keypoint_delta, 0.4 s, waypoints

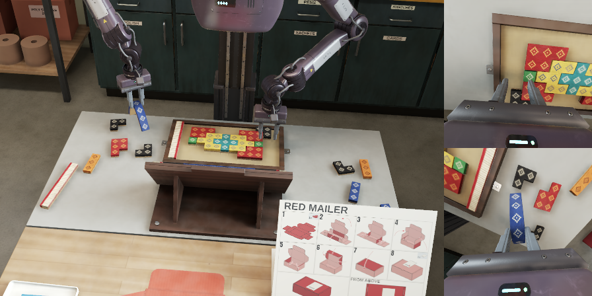R -286 1081 1506, 0 100 -1, -88 0 -48, 29. L 192 1152 1421, -1 100 1, -100 -1 7, 42. Base. Camera 1204, 2 65 76, 100 -2 0

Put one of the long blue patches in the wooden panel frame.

R653500504483500515519501491 L657500452502500498502499499 B500500500
